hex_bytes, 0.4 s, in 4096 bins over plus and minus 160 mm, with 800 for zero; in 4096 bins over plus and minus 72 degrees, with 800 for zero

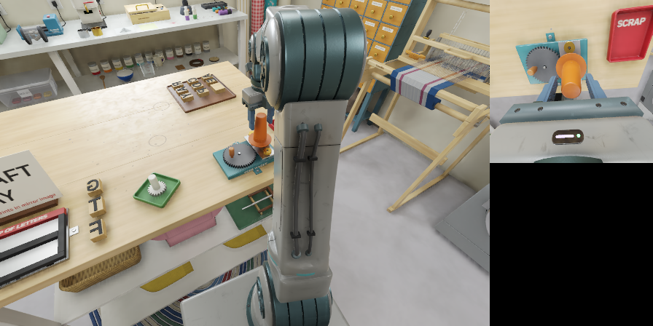R 49 435 586, 0 100 0, 88 0 48, 56. Base. Head -23 47. Camera 568, 0 73 68, 100 0 0

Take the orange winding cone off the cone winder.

7FD7F78698008008007DA800800800800800
